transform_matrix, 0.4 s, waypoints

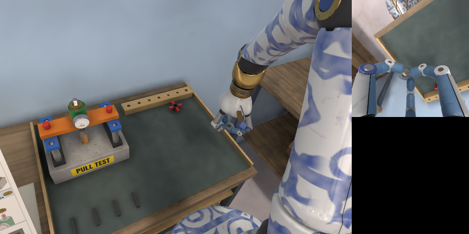R 399 -176 911, 0 0 -100, 86 50 0, 21, tips 0 -24 133, 5 4 131, -21 13 132. Base. Camera 77 240 1453, 56 -40 -73, -47 -88 11
matrix: -0.504 0.864 0.000 0.399 0.864 0.504 0.000 -0.176 0.000 0.000 -1.000 0.911; gripper: 0.021; thumb: 0.000 -0.024 0.133; index: 0.005 0.004 0.131; middle: -0.021 0.013 0.132
base: 0.000 0.000 0.000

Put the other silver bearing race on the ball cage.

matrix: -0.505 0.863 -0.006 0.423 0.863 0.505 0.004 -0.109 0.006 -0.003 -1.000 0.981; gripper: 0.007; thumb: 0.000 -0.020 0.130; index: 0.004 0.004 0.130; middle: -0.016 0.006 0.128
